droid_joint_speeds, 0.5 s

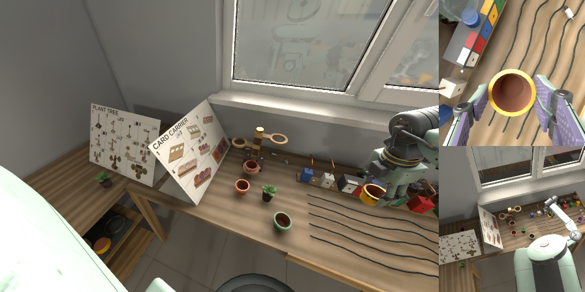R joints 75 109 -81 103 -85 92 84, 713 -219 174, 16 -22 -96, -81 -59 0, 57. Torso joints 594. Base. Camera 228 45 574, 66 41 -64, 53 -85 0

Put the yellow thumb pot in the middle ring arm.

[-0.31, 0.13, 0.08, 0.17, 0.21, 0.08, 0.44, 0.59, 0.000, 0.000, 0.000, 0.000]
